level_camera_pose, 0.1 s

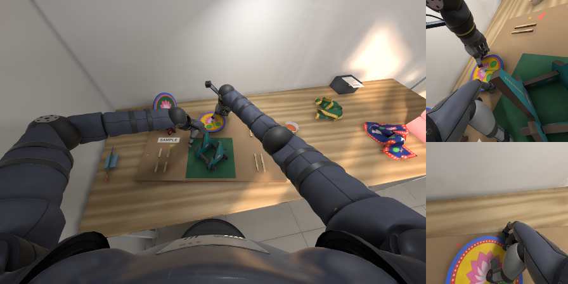R 16 583 592, -41 90 -11, 48 32 82, 28, tips 16 18 107, 16 78 108, 6 44 74, -10 40 66, -22 39 60. L -79 573 427, -7 99 -11, -50 -13 -86, 96, tips 15 12 123, 24 -106 124, 6 -104 126, -10 -40 66, -21 -39 60. Camera 616, 0 82 58, 100 0 0
R504646398459590489548532582028t500500500i500500500m500500500r500500500l500500500 L480643357493599489450487414096t500500500i500500500m500500500r500500500l500500500

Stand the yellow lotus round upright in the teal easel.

R503645397459591489548531582027i500497500m500500499 Lm500497499
